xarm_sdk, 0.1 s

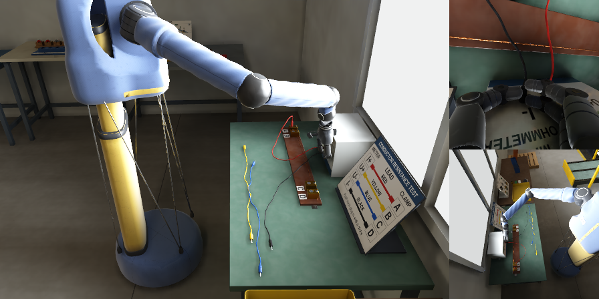R 874 -390 95, 19 23 -95, 18 95 27, 4, tips 0 -14 159, 15 10 161, -15 13 161. Base. Camera 100 -1806 1066, 16 84 -52, 98 -21 -3
arm.set_servo_cartesian([874.2, -390.2, 95.2, 164.4, 7.7, 166.8])
arm.set_gripper_position(20)
arm.move_thumb(0.0, -14.5, 159.2)
arm.move_index(15.2, 10.3, 160.7)
arm.move_middle(-15.2, 13.0, 161.0)
base.move(0.0, 0.0, 0.0)

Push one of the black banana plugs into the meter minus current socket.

arm.set_servo_cartesian([875.2, -389.8, 95.8, 164.3, 7.9, 166.9])
arm.set_gripper_position(0)
arm.move_thumb(0.0, -1.0, 150.8)
arm.move_index(15.2, -0.8, 154.4)
arm.move_middle(-15.2, 1.0, 154.6)
